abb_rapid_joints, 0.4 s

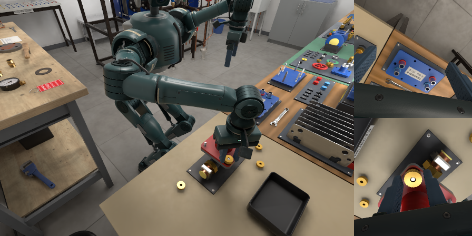R joints 114 58 -117 77 -76 86 74, 514 -414 901, 1 0 -100, -84 -54 -1, 33. L joints 115 17 -89 94 -65 97 -100, 395 10 1022, 0 0 -100, 0 100 0, 110. Torso joints 282. Base. Camera 507 -779 1354, -31 67 -67, 90 43 1
T_ROB_R: MoveAbsJ [114.2,57.5,-117.2,77.4,-76.2,86.2,73.9], vmax, fine, tool0;
T_ROB_R: g_MoveTo 33.3;
T_ROB_L: MoveAbsJ [115.4,16.6,-88.5,94.3,-64.9,96.6,-100.4], vmax, fine, tool0;
T_ROB_L: g_MoveTo 110.0;
Set_torso [281.6];
Set_base [0.0,0.0,0.0];

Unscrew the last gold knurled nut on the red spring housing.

T_ROB_R: MoveAbsJ [116.1,57.3,-120.0,77.9,-75.1,84.9,112.4], vmax, fine, tool0;
T_ROB_R: g_MoveTo 0.3;
T_ROB_L: MoveAbsJ [115.4,16.7,-88.5,94.4,-64.9,96.5,-100.4], vmax, fine, tool0;
